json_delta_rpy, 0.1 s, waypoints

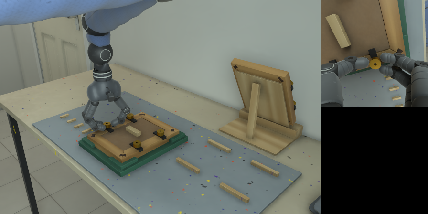R 679 -80 61, 0 0 -100, -93 36 0, 22, tips 0 -23 159, 15 21 160, -15 22 160. Base. Camera 154 -921 614, 61 66 -44, 73 -68 -1

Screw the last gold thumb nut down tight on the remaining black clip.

{"arm": {"position": {"x": 1.1, "y": 1.5, "z": 0.8}, "rotation": {"roll": 0.1, "pitch": 0.0, "yaw": 25.0}, "grip": 0.14, "thumb": {"thumb_x": 0.0, "thumb_y": -0.4, "thumb_z": 0.1}, "index": {"index_x": 0.0, "index_y": -0.5, "index_z": -0.1}, "middle": {"middle_x": 0.0, "middle_y": 0.1, "middle_z": -0.1}}}
